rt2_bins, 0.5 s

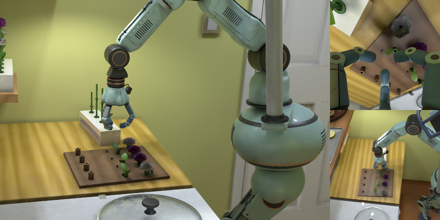R 434 304 98, 1 0 -100, -82 58 -1, 36, tips 0 -26 132, 22 13 133, -22 13 132. Base. Camera -255 1771 661, 31 -90 -29, -94 -34 6

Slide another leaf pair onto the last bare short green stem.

0 121 139 103 127 130 142 191 128 128 128 128 128 128 128 128 128 128 128 128
